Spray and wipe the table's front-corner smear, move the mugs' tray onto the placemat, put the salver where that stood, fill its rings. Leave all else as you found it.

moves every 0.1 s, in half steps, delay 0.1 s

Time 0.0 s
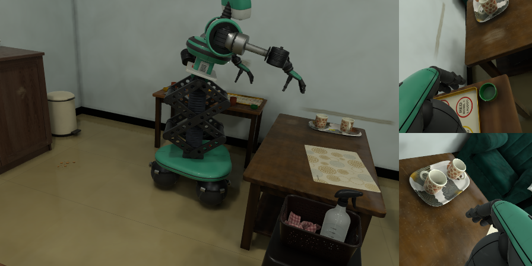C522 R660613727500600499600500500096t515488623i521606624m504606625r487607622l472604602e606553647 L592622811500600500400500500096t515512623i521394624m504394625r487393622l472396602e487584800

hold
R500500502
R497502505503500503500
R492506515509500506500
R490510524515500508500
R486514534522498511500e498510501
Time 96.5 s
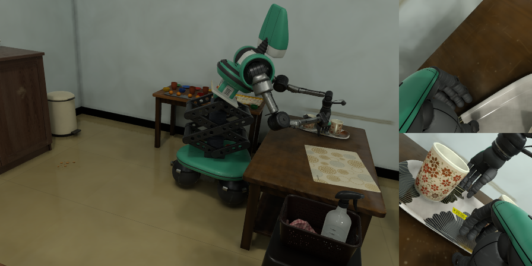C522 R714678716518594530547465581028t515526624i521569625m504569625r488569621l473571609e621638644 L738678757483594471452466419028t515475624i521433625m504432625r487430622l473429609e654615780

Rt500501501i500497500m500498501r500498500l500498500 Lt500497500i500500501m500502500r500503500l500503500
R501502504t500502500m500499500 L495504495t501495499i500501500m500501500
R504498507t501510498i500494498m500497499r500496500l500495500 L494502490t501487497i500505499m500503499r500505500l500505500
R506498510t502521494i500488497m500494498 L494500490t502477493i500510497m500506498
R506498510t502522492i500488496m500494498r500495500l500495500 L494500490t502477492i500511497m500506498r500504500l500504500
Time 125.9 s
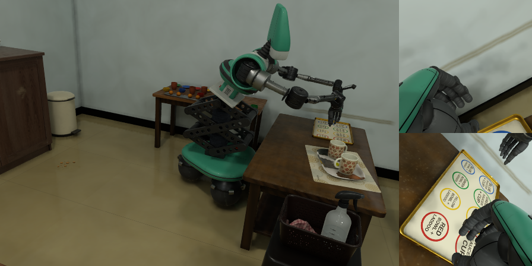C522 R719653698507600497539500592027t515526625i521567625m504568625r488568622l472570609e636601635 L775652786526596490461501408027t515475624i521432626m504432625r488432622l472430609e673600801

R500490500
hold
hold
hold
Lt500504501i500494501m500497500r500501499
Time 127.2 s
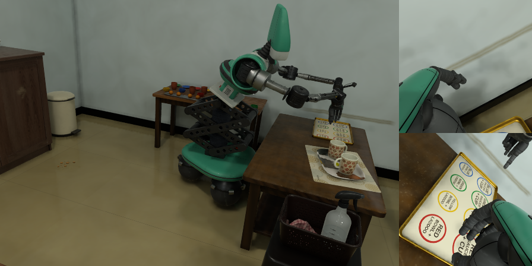C522 R719651698507600497539500592027t515526625i521568625m504568625r488568622l472571609e636599634 L775650786526596490461501408096t515512623i524394624m507394626r489460567l479462564e673599801

Rt500496501i501505502m500502501r500499500 Ll500499497
Rt499485502i501518503m500512502r501488493l501495499
Rt500472500i502526501m501525501r501476477l505477488
Rt500468498i502530497m502530500r502474457l508468469
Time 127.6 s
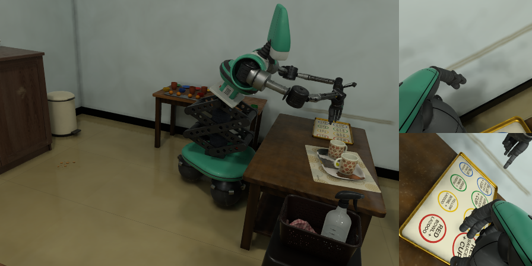C522 R719651698507600497539500592046t515517626i522580628m504575627r489560617l473567609e636599634 L775650786526596490461501408096t515512623i524394624m507394626r490460567l478461560e673599801

Rt501476497m502526498r500485455l505477458
Rt500488497i501511497r501496474l502492468
Rr501502489l500500481
Rr500501496
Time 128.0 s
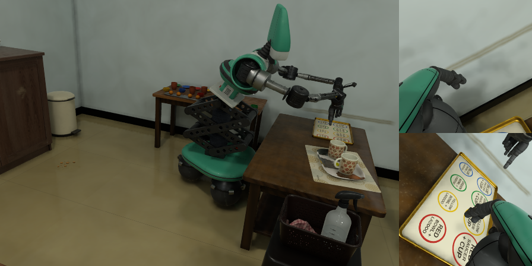C522 R719650698507600497539500592096t515489623i523605625m506604626r490539571l479538568e636599634 L775650786526596490461501408096t515512623i524394624m507394626r490460567l478461560e673599801

R498498500t500503501i500498501m500497500l500500496 L498498500
R493498494500504500500t500501501i500499501m500499500r500500498 L497488495500506500500
R485498486500512502500t500503501i500498501m500497500 L494474488502512500500
R472496477501522502500t500501501m500499500 L490462479503520503500e494480519
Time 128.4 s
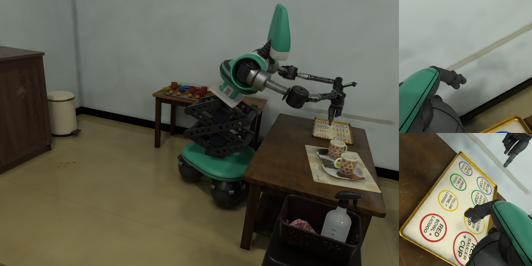C522 R718650697507600497541500591096t515489623i524604625m506604626r490540567l478539560e636600633 L775648785525596489458501409096t515512623i524394624m507394626r490460567l478461560e673598802

R464496469501530502500m501500500 L483460467505530503500
R459498466501532502500t500502501m501500500 L478468452507534504500
R457498465503534503500t500507502i500498501m500497500r500500499l501500499 L472486442507534506500
R459496466503534503500t500503500m500498499 L470498435507534506500
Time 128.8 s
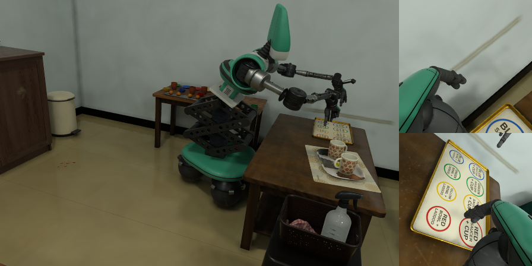C522 R710650690505600497560500580096t515492624i524603625m507603626r490540566l478539560e629599622 L770641777520597489439504421096t515512623i524394624m507394626r490460567l478461560e671595806

R457496465501534502500t500502500i500496500m500496500 L468500433507534504500
R457496465501534502500t500501499m500496500 L468498433505534503500
R459496466503534503500i500497500m500496501r500500501 L468498435505534505500
R459496466503534503500i500496500m500496500e461494464 L468500435507534506500e502496500
